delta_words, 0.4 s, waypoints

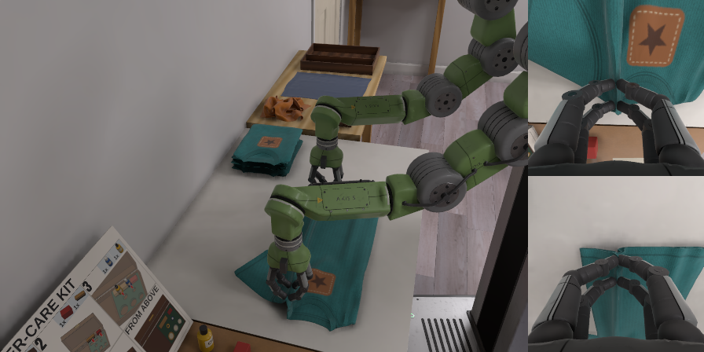R 140 868 1174, 0 100 0, 95 0 -30, 0, tips 19 -3 142, 18 8 145, -18 8 145, -18 -7 144. L 16 870 781, 0 100 0, 95 0 -30, 0, tips 19 7 145, 18 -8 145, -18 -8 145, -18 8 145. Base. Camera 916, -3 57 82, 100 5 0

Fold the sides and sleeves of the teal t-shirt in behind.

R right 8 up 7 near 3 tipaway 0t500523484i500459468m500459468r500541468 L right 7 up 8 near 3 tipaway 0t500471480i500542467m500542467r500459468 B500500500
